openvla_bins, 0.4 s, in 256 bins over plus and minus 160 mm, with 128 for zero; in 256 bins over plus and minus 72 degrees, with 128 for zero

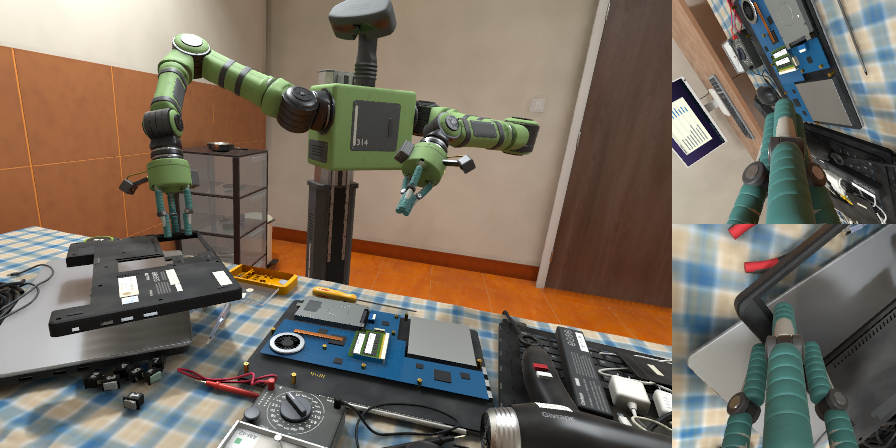R -330 15 782, 16 98 -8, 48 -15 -86, 31. L 131 -31 723, -45 76 -47, 11 57 82, 2. Camera 340, 6 -96 -27

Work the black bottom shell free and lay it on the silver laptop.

105 138 141 128 135 130 1 128 128 128 128 128 128 0
